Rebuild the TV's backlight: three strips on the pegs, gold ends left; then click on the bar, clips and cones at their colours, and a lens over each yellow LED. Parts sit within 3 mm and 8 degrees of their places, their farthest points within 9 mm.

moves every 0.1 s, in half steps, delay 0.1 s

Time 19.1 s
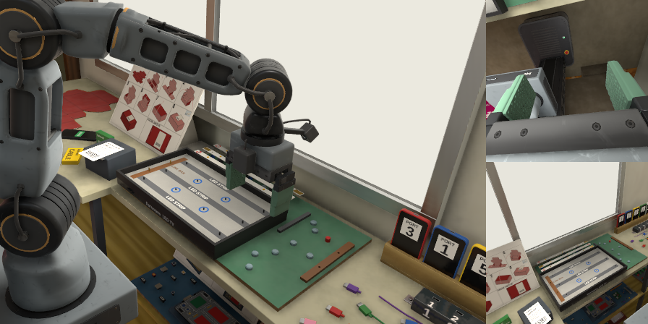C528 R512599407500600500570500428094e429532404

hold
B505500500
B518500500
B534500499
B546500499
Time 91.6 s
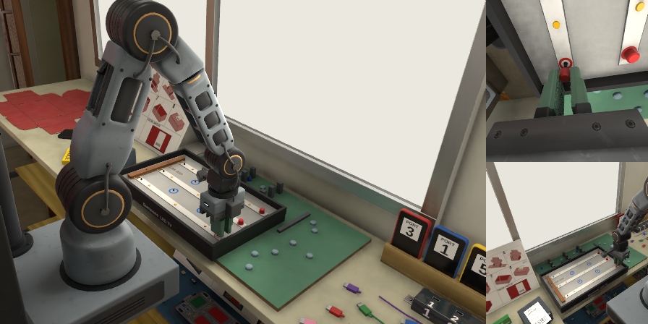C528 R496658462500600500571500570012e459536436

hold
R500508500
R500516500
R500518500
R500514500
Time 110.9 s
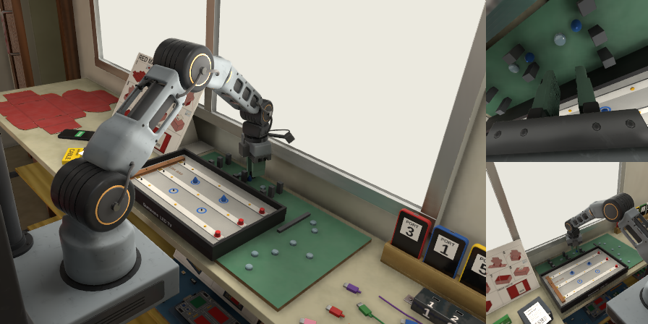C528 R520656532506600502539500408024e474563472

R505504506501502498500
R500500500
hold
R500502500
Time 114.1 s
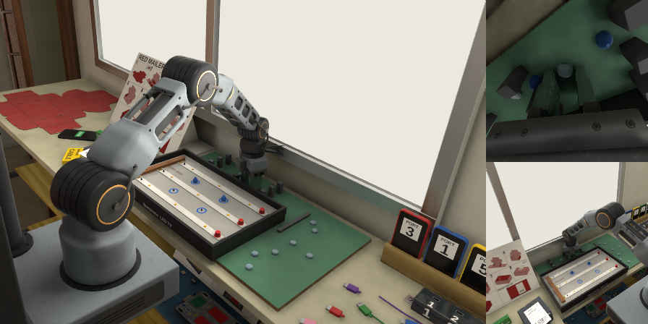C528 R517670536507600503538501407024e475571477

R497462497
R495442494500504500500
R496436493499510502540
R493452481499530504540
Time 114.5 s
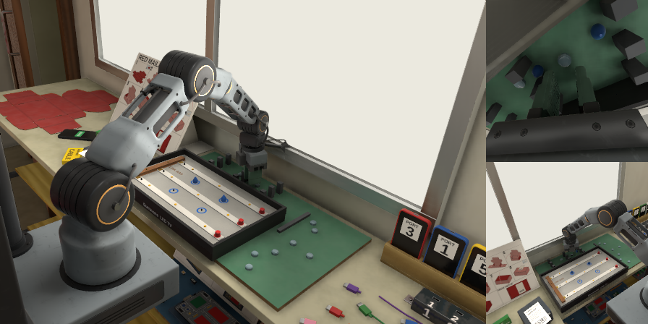C528 R517661535507600503536501407024e473564474

R492474471499552504540
R497490468499566504535
R504496472499572504500
R515498479499574504500
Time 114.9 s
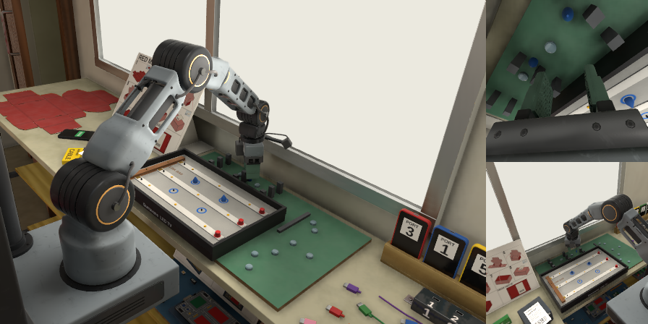C528 R516656530505600501498501400053e472560470

R520500487501572504500
R530502498501572504500
R536504505501570504500
R533506508501556502500
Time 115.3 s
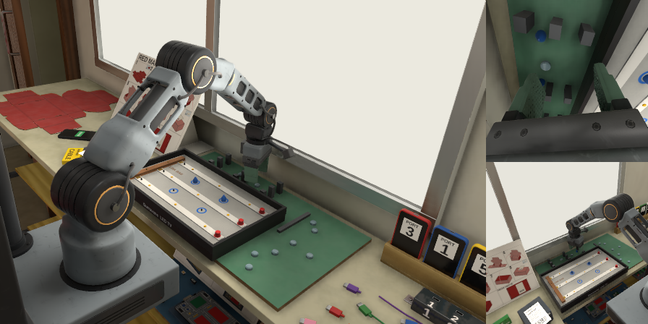C528 R521656528501600499448500415065e476563471

R525506507502540501500
R513504504502520501500
hold
R500500500
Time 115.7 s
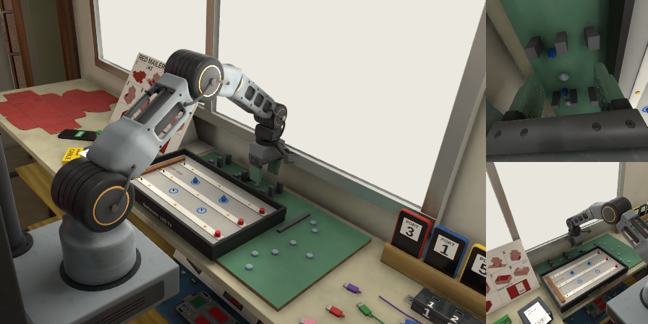C528 R525657529500600500429500430065e478566471

hold
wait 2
R498518499
R498538499
R500552500
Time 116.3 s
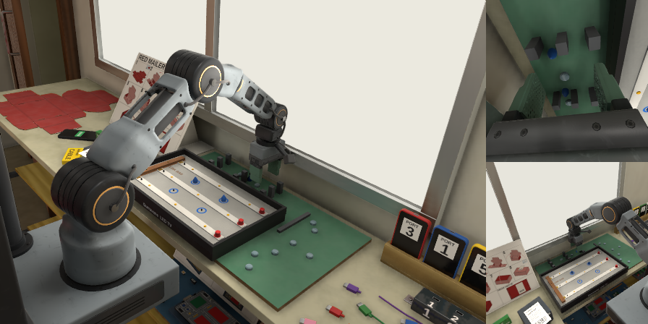C528 R525660529500600500429500430065e479567472

R500552500
R500540500
R500526500
hold
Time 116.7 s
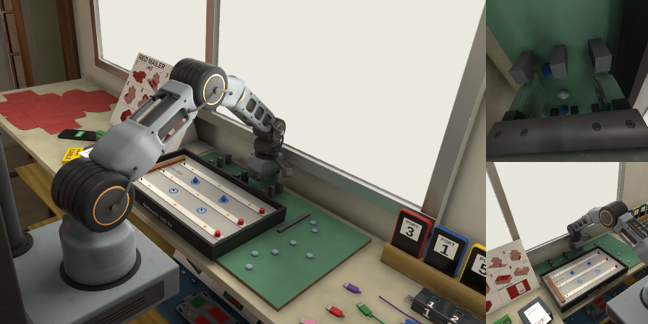C528 R525669529500600500429500430065e480571474

hold
R500500500
R500500500500500500460
R500500500500500500460
R500500500500500500460
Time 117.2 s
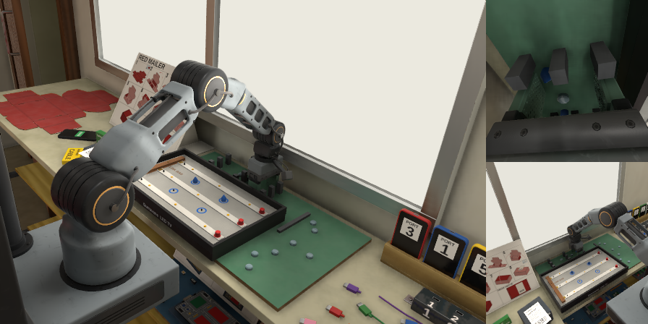C528 R525670529500600500429500430065e480572474

R501500498500500500460
R500500500500500500460
R500500500500500500460
R500500500500500500463
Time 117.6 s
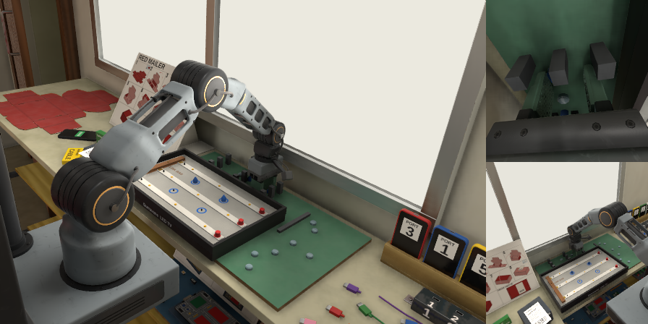C528 R525670529500600500429500430032e480572474

hold
hold
hold
hold
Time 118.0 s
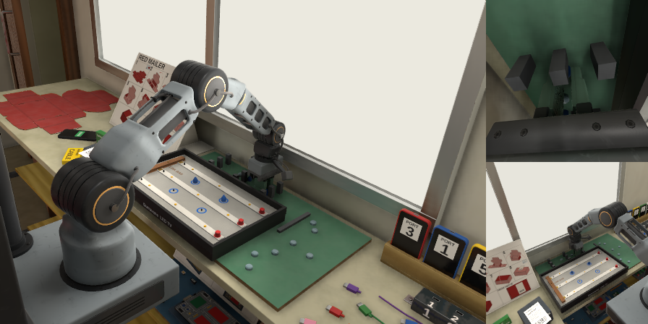C528 R525670529500600500429500430013e480572474

hold
R498480499
R490460497
R468446495
R443444489
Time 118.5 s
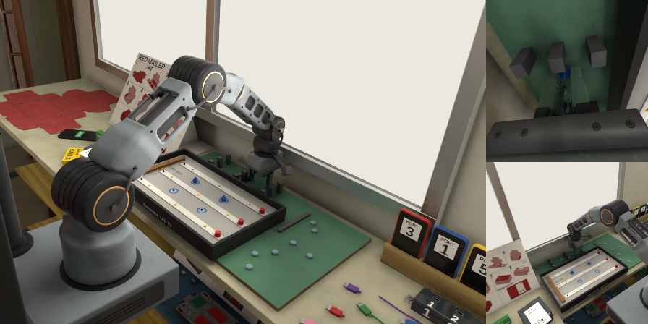C528 R522663528500600500429501430013e478567472

R419454484
R404470480
R397486480
R396494479
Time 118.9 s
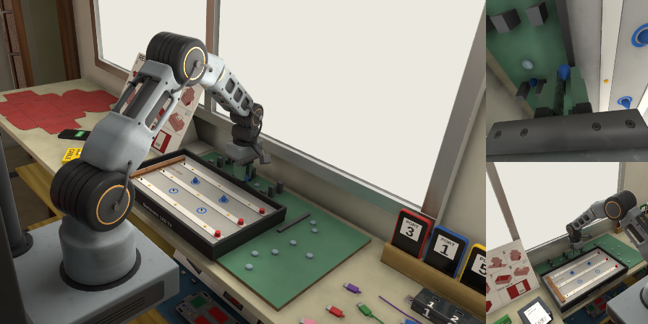C528 R503656525501600501429501430013e467554468

R394498479
R394498477
R396500479
R396502479
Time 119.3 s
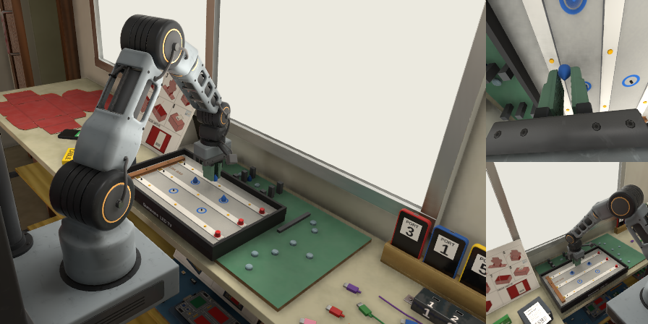C528 R481656520501600500429501430013e456547464

R396504479
R402508479
R423512485
R448516491
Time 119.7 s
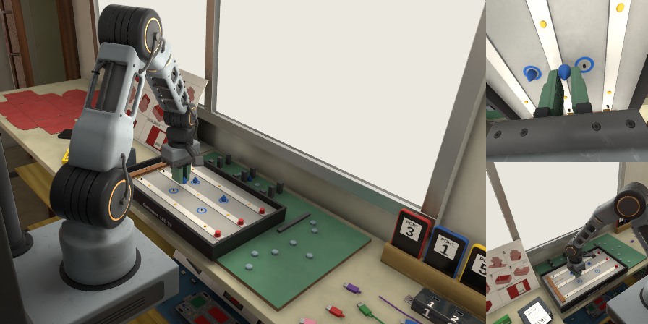C528 R461657516501600500429501430013e447543462

R476510495
R492504498500500500500
hold
hold
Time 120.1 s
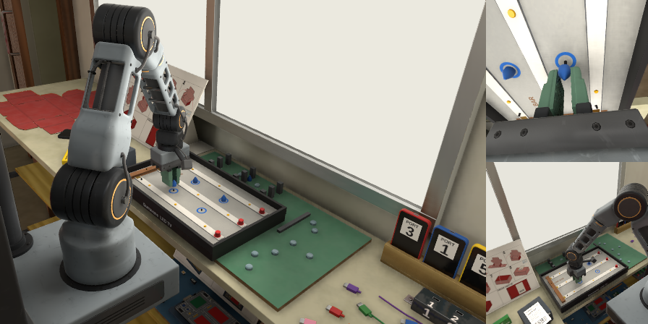C528 R458659516500600500429501430013e446543462

R500510500
R500520500
R499520502
R499514502
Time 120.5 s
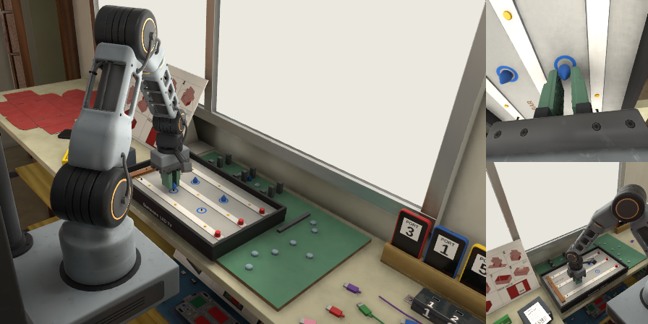C528 R457662516500600500429500430013e446545464

R500514500
R500520500
R502520501
R500524500
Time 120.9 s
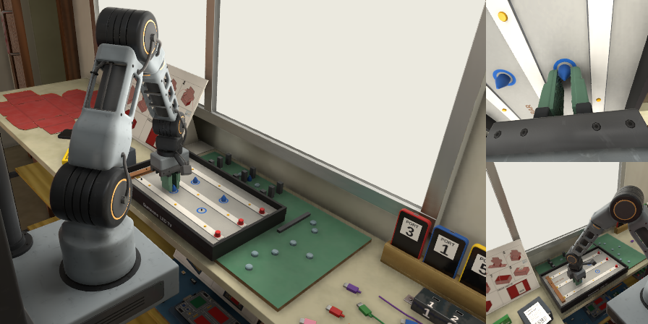C528 R457663516501600500429501430013e446546465

R500524500
R500520500499500502510
R500510500499500502507
R500502500
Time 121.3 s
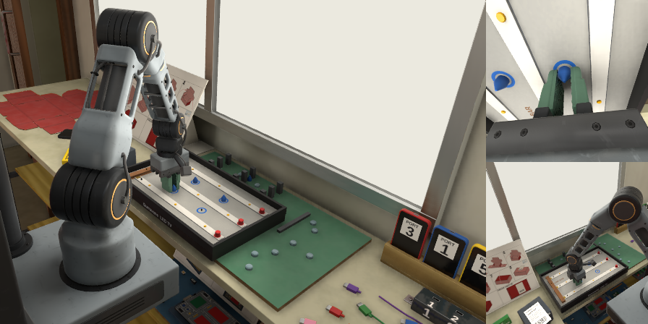C528 R457664516501600499429500430013e446546466

R500500500
hold
hold
hold
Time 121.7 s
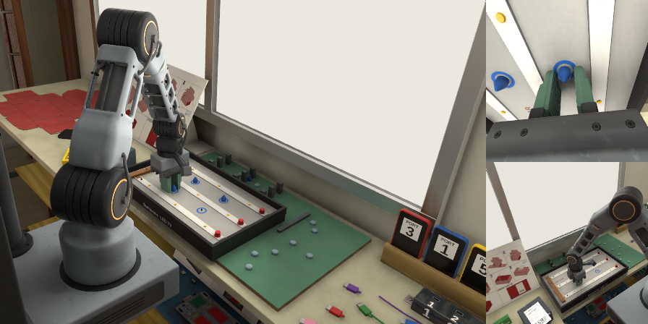C528 R457664516501600500429500430021e446546466

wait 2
R500486500
R501474498
R500470492
R501478484
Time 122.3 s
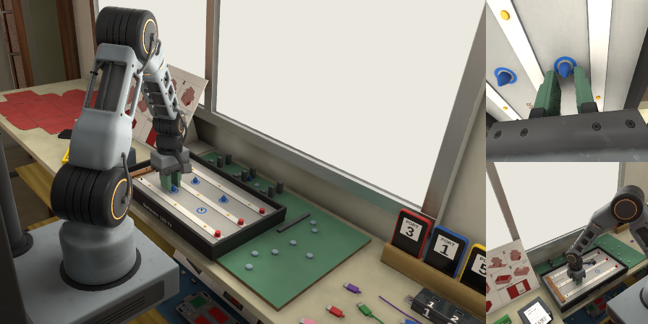C528 R457660515501600500429500430021e446544462

R499490477
R498502472
R499512481
R502518494
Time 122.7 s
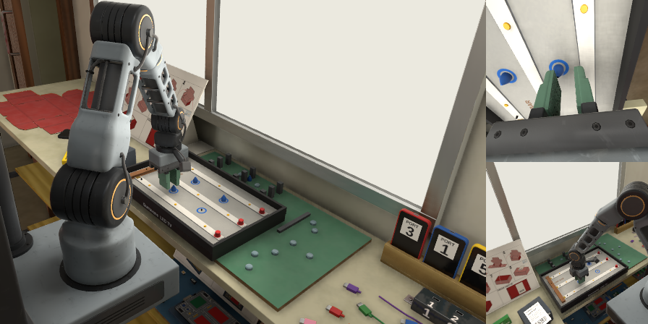C528 R457659511501600500429500430021e445542460

R501524498
R501530498
R501530498
R501526498
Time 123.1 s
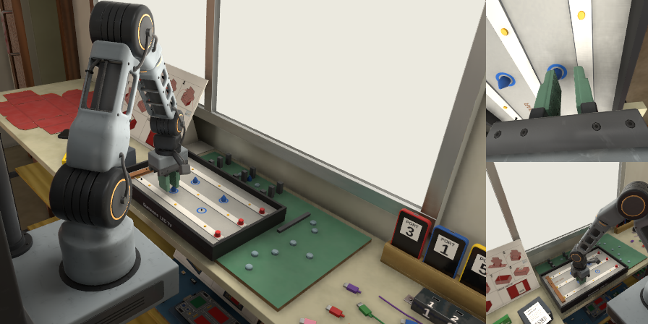C528 R457659511501600502429502430021e446542460

R501512498
R501496498
R501492498
R501494498499500502500
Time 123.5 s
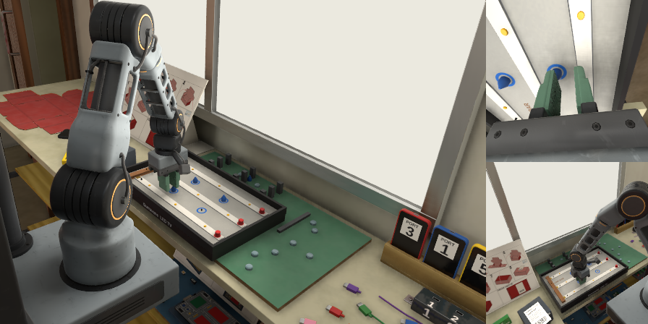C528 R457659511501600500429501430021e445542459

R500498500
hold
hold
hold
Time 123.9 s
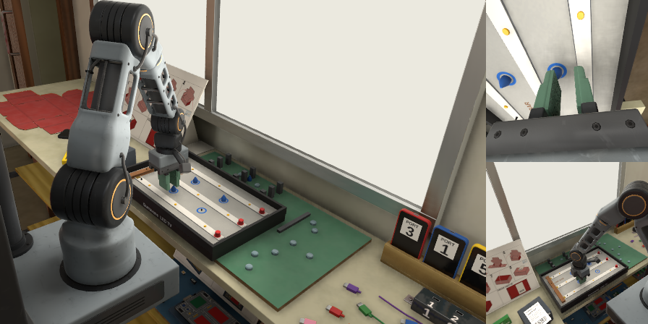C528 R457658510500600500429500430021e446542459

R512490510
R525480520
R549478540
R567484555500500500535
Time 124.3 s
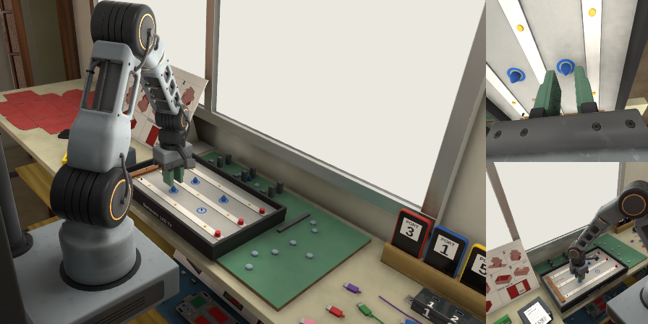C528 R463655515500600500429500430021e447542459

R579492565
R580496568
R580498568
R580500568
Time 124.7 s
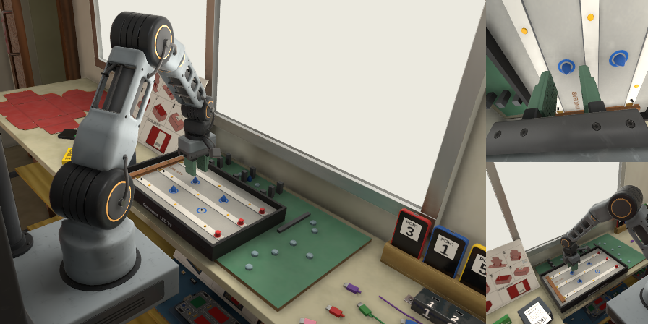C528 R479654529500600500429500430041e455550468

R581502566
R581504566
R579506565
R575508564
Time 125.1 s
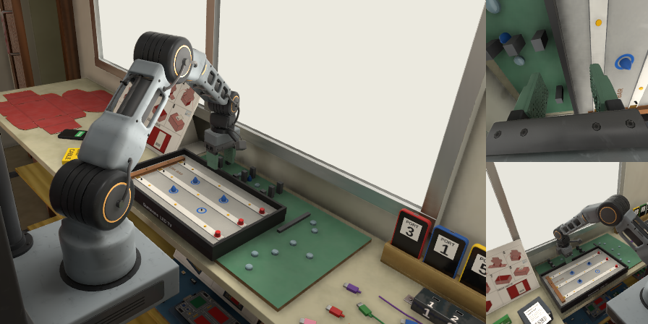C528 R496655543500600500429500430056e464562477

R559512549
R536516532
R517510513
R507504504
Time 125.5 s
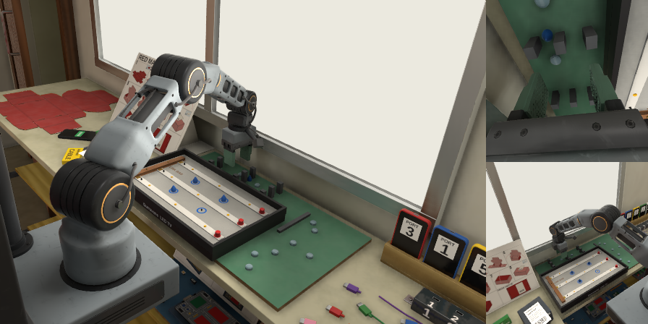C528 R505657550500600500429500430056e469572482

hold
hold
R498520501
R498540499
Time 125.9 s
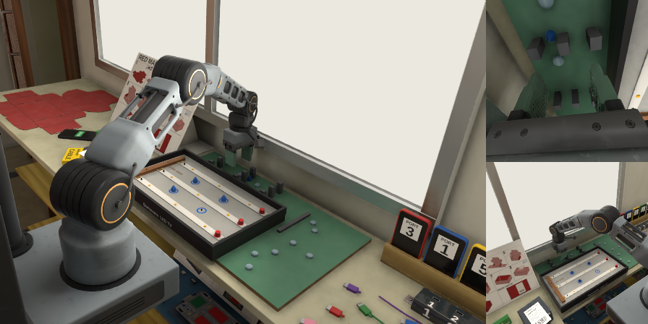C528 R505658550500600500429500430056e469572482

R498554499
R500554500
R500542500
R500526500
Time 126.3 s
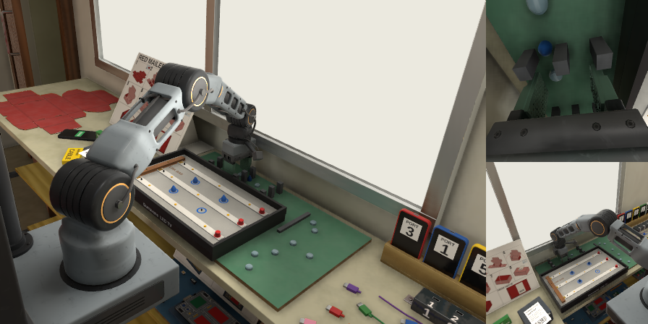C528 R505669550500600500429500430056e470578484

R500510500
hold
R500500500
R500500500500500500460
R500500500502500501460
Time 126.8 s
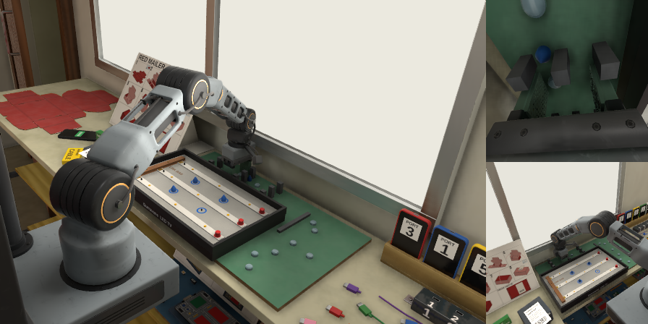C528 R505670550500600500429500430056e470578485

R500500500500500500460
R501500498500500500460
R500500500500500500460
R500500500500500500463
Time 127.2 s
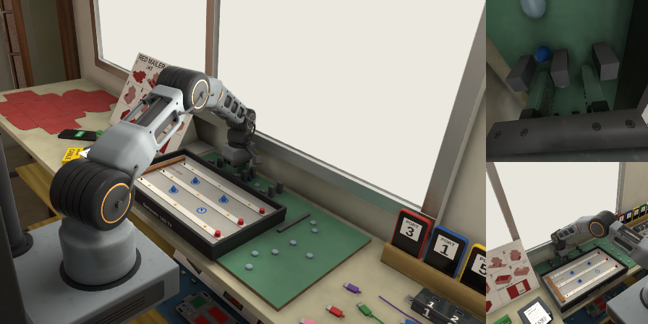C528 R505671550500600500429500430027e470578484

hold
hold
R498500499
R491494502
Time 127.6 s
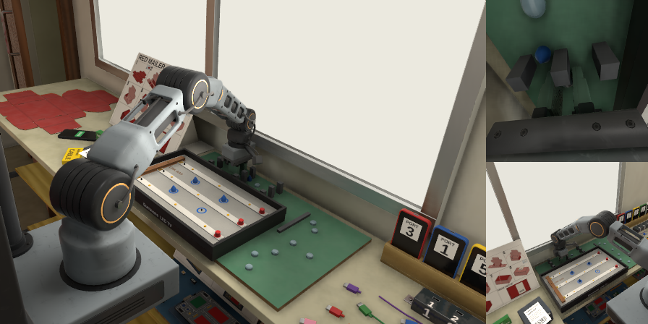C528 R505670550500600500429500430017e470578484

R484490504
R480496504
R480506504500500500510
R487508502500500500507
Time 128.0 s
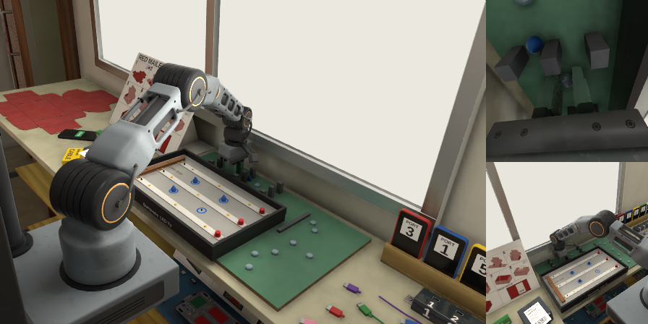C528 R502670551500600500429501430017e469577485

hold
hold
hold
hold
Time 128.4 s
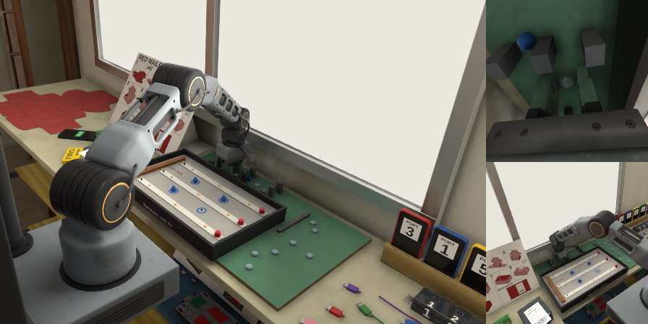C528 R500670551500600500429501430024e468577485

hold
hold
R500478500500498500500
R500456500500492500500
R502440499500468500500
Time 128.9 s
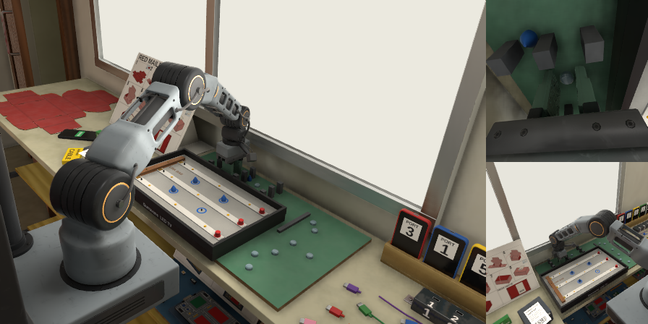C528 R501666551500600500430501428024e468575484

R503440497500444500500
R509454492500428500500
R510470488500422500500
R515484486500420500500
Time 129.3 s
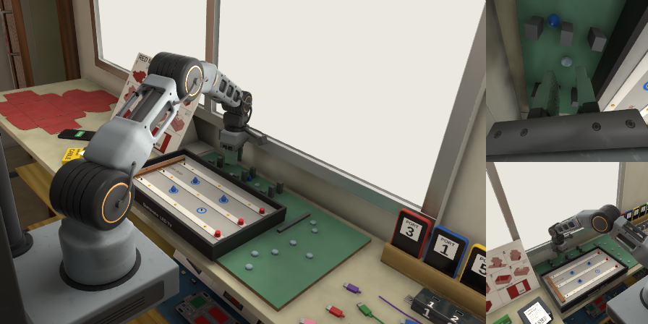C528 R502656550500600501471501404024e467569481

R520490483500418500500
R528496477500418500500
R534498469498418499500
R544502459498420499500
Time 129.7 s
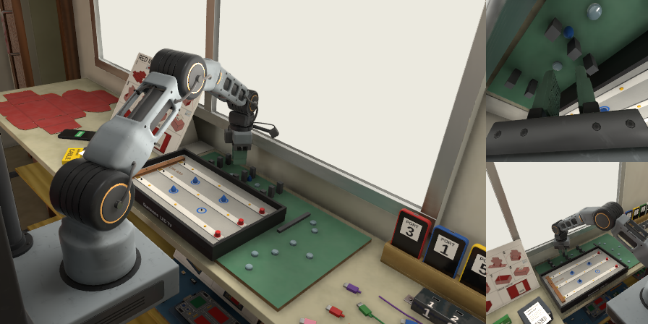C528 R507655545500600500530500405024e470567478

R554504451500422500500
R549510454500440500500
R538514463500460500500
R520510481500480500500
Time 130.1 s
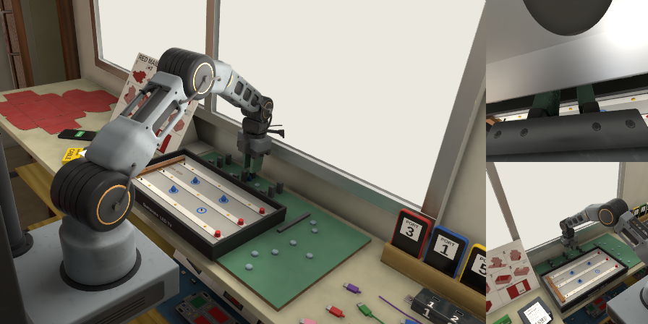C528 R517657536500600501568500427024e474566474

R508504494
hold
hold
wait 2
R500518500498500499500
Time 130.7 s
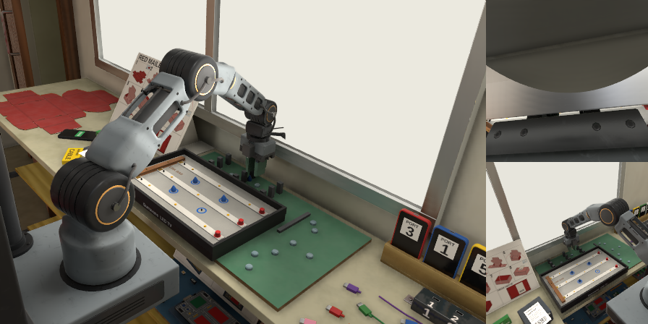C528 R518657535500600501570500429024e475566474

R500540500
R500554500
R500554500
R500540500
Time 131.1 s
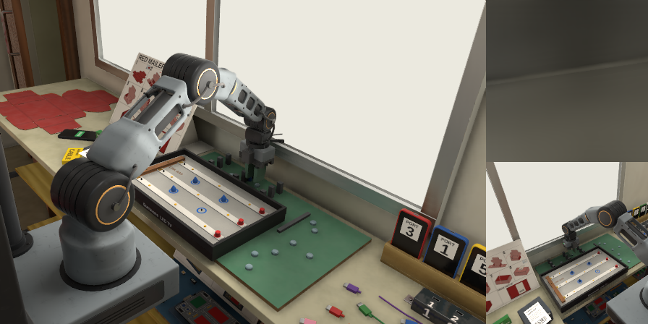C528 R518666535500600500570500429024e477571477

R500526500
R500512500
hold
hold
